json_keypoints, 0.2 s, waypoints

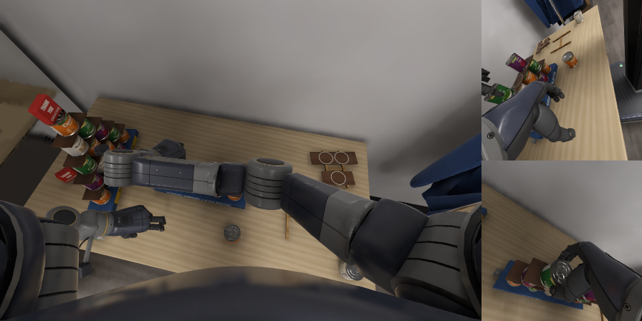R 394 218 203, 0 0 -100, 93 -37 0, 53, tips 15 11 124, 24 80 125, 6 79 125, -10 43 56, -22 42 51. L 203 291 116, 0 0 -100, -31 95 0, 68, tips 15 -5 125, 24 -88 125, 6 -88 125, -10 -40 66, -21 -39 59. Base. Head 0 63. Camera 95 3 812, 45 0 -89, 0 -100 0
{"right": {"points": [394.1, 217.4, 323.2, 360.4, 231.1, 203.1, 428.2, 203.9, 203.3], "thumb": [15.4, 11.4, 124.5], "index": [24.2, 79.6, 125.4], "middle": [6.1, 79.3, 125.4], "ring": [-10.5, 43.3, 55.7], "little": [-22.0, 41.7, 50.9]}, "left": {"points": [203.1, 291.1, 236.4, 189.5, 332.9, 116.3, 217.3, 249.0, 116.5], "thumb": [15.1, -4.8, 124.5], "index": [23.9, -88.2, 125.4], "middle": [6.1, -88.3, 125.4], "ring": [-10.0, -40.2, 65.7], "little": [-21.1, -38.8, 59.5]}, "base": [0.0, 0.0, 0.000], "head": [-0.002, 1.100]}

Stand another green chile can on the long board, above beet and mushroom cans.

{"right": {"points": [394.1, 217.0, 321.7, 358.2, 231.5, 201.7, 430.3, 202.6, 201.7], "thumb": [15.4, 8.9, 124.5], "index": [24.2, 83.6, 125.4], "middle": [6.1, 82.8, 125.4], "ring": [-10.7, 43.6, 55.5], "little": [-21.6, 41.7, 50.9]}, "left": {"points": [203.2, 291.2, 236.2, 189.6, 333.1, 116.2, 217.4, 249.0, 116.3], "thumb": [15.2, -4.6, 124.6], "index": [23.9, -88.3, 125.4], "ring": [-10.0, -40.3, 65.8], "little": [-20.8, -38.8, 60.1]}}
